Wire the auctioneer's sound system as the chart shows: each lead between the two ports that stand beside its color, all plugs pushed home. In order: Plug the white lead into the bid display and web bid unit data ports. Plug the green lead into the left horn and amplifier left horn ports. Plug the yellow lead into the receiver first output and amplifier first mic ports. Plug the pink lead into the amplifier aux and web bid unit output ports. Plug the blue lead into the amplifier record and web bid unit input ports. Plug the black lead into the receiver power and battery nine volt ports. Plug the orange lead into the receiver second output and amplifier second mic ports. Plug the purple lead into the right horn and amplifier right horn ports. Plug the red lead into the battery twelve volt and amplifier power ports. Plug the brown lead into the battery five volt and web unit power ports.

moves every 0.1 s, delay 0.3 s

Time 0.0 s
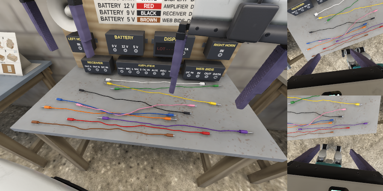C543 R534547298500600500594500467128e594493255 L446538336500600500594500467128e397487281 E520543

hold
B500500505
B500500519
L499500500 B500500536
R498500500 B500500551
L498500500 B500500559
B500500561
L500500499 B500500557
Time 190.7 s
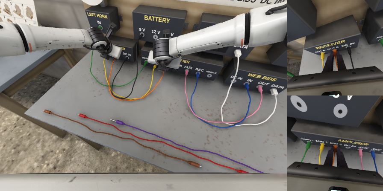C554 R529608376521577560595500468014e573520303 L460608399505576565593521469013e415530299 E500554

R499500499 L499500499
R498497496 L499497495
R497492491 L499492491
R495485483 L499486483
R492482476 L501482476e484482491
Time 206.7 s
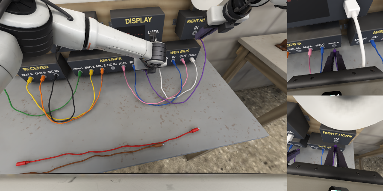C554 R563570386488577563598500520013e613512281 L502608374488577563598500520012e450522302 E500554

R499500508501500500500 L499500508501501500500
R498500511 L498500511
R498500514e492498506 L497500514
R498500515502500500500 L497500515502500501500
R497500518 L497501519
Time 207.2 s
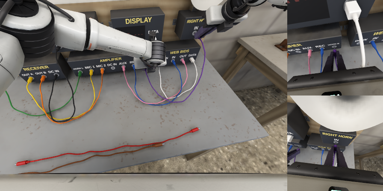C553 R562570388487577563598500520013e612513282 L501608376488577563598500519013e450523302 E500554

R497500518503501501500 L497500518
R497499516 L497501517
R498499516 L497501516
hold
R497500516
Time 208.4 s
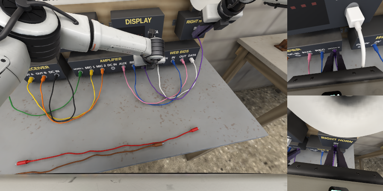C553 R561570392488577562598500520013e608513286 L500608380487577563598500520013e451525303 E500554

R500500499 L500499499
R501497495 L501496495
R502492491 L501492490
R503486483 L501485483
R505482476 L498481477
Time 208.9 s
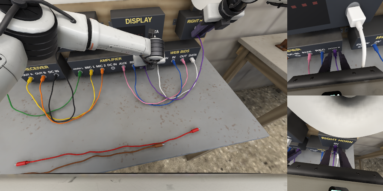C554 R561570391488577563598500520029e609512285 L501608379488577563598500519029e450524302 E500554

R506484472 L490482475
R505489472 L481485475
R504495473e515497480 L478489475
R505499473e514498481 L480490473e480480493
R505501474 L488490468
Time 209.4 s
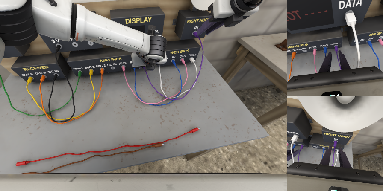C554 R564563381488576563598500520029e616509277 L499600369488576563598500519029e445515301 E500554

R505501475 L497489464
R505501476 L503489462
R504501477499501500500 L504489461499498500500
R502503477499503500500 L498491464499495500500
R500504478500506500500 L489493468500491501500
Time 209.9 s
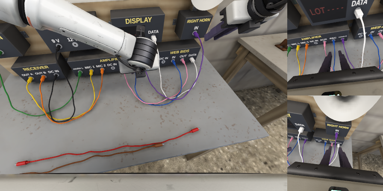C554 R566562366488576563598500520029e624510266 L492594352488576564598500519029e436505297 E500554

R498507480500509500500 L479496472500487501500
R496510481499511500500 L472498476500484500500
R495511481499512500500e496493504 L467499478499482500500
R495510481500513500500e494491506 L466499478499482500500
R495509481500513500500 L466499477500482500500
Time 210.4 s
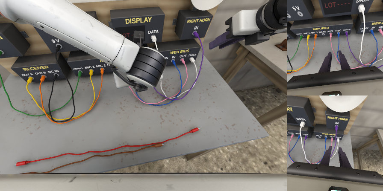C554 R567563354493576564599500511029e628512260 L488589333480576561595500531029e437499295 E500554

R495511481499513500500 L466499477500481501500e493495497
R495511481500513500500 L466499477499481501500e493495496
R495510480500513500500 L467499477499482500500
R495510480500512500500 L467498476500482500500
R495509482500512500500 L470498478500483501500
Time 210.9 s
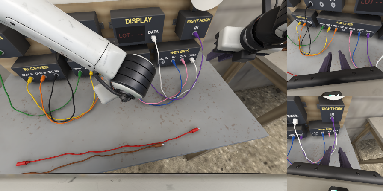C554 R565569343509577564599500486029e624508264 L469588321461576551579499562029e433497293 E500554

R498506489 L482499487500489501500
R500502496499502500500 L494500496
hold
hold
R499500501
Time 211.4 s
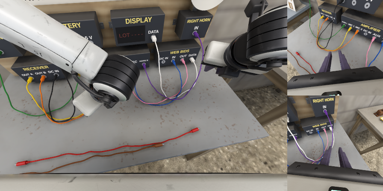C554 R563574334522576561594500466029e618505271 L454587309447577537557500582029e427495291 E500554

hold
R499503496500503501500 L493500494500496500500
R497507487500508501500 L479500484500488500500
R494509481500512500500 L469500478500483500500
R494510479500513499500e475490520 L467502476500482500500
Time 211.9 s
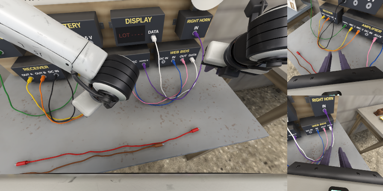C554 R563574333522576561594500466029e618505271 L454587309447576537557500582029e427495291 E500554

R495510479500513500500 L468504476500482500500
R495510480500513500500 L469505475499482500500e479501493
R494510480499513500500 L469506475499482500500
R494510479499513500500 L469508476500481500500
R495510479500513500500 L469508476500481500500
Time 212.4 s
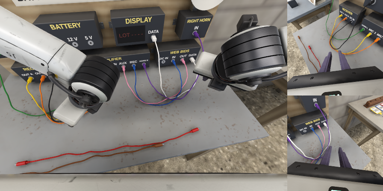C554 R561579324534576555585500447029e608501280 L439588298439577520530500595029e417496289 E500554

R495511479500513500500 L469507475500482500500
R494511479500513500500 L470507475500482501500
R494510479500513500500e475500512 L470508476500482501500
R494510479499513500500e473494508 L470508476500482500500
R494510479500513500500e474494507 L470507476500482500500e462517473
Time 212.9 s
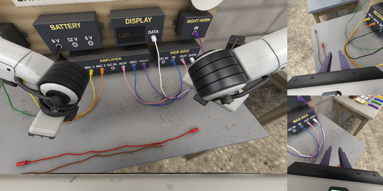C554 R558584312547576545569500428029e594502290 L421592284436577497495500600029e402499283 E500554

R494510479500513501500e478501508 L471507476500482500500e461523469
R494511479499513501500 L472508476500482500500e462529464
R495512481499511500500 L475508479500484501500e465533463
R495515485500509500500 L479509483499488501500e473532468
R497519490500506500500 L486509488500492501500e484523478
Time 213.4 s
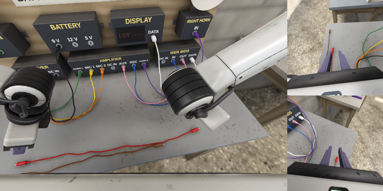C554 R554590300556576532549500413029e580501295 L405597270441577475461500592029e382508269 E500554

R499523495500503500500 L493509494500496501500e492514490
R500520498 L497507498e497509497
R500512500 L499505500500499500500e500507500
R499506500 L500503500
R500503500
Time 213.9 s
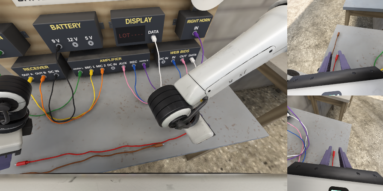C554 R552600293560576523536500407029e571508300 L395602262447577463443500582029e369522254 E500554

R500502500
R500501500
hold
hold
R499508499500500500495 L501508501500501500503
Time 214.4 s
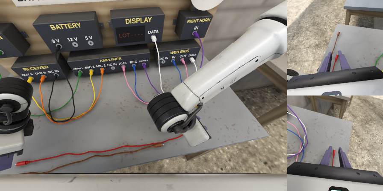C554 R552603293560576523536500407029e570511301 L395603261448577463442500581029e369524253 E500554

R497516499 L501517501
R496521499500501500500 L500522502
R496523498 L500523502e503512509
R497521499 L501521501e501513506
R499516500 L501517500e502511505
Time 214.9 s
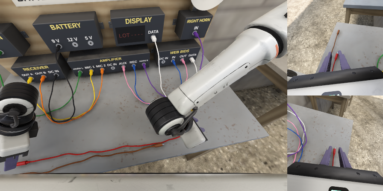C554 R551608293560576523535500407026e568513302 L395608262447577463443500582032e370525255 E500554

R500513500 L500512500e500509501
R500510499 L500509500e500509500
R499505500 L500505500
hold
R500501500
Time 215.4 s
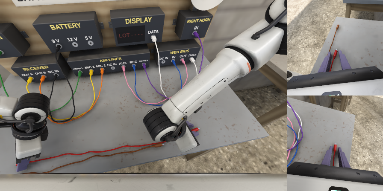C554 R551618292561576523535500406024e564521304 L395618262447576463443500582032e371530259 E500554

L500500500500500500468
L500501500
hold
hold
hold
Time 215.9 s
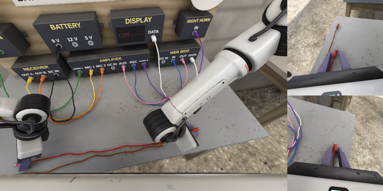C554 R551618292561576523535500406024e564522304 L395618262447577463443500582030e371531259 E500554

R500501500500500501476
hold
hold
hold
R499501502500500500500
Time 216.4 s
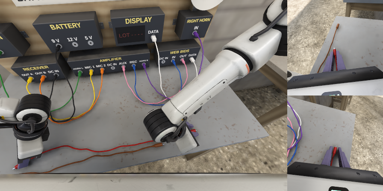C554 R551618292560577523535500406024e564522304 L396618262447577463443500582012e371531259 E500554

hold
R500501501
hold
hold
R500501500500500500510
R500501500500500500509
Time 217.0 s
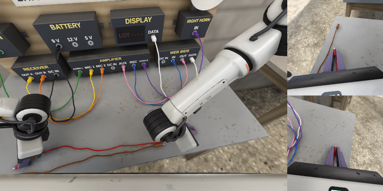C554 R550618292560577522535500406011e564522304 L396618262447577463443500582012e371531259 E500554

hold
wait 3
R500500499
R499499498
R497499498
R496500499
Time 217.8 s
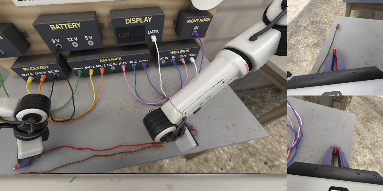C554 R550618293560576523535500406020e564522304 L396618262447577463443500582012e371531259 E500554

R497501499
hold
hold
R500501500500500500480
hold
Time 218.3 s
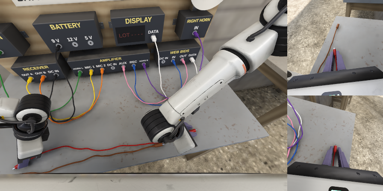C554 R549618292560577522535500406020e563522304 L395618262447577463443500582012e371531259 E500554

hold
hold
hold
hold
hold
hold
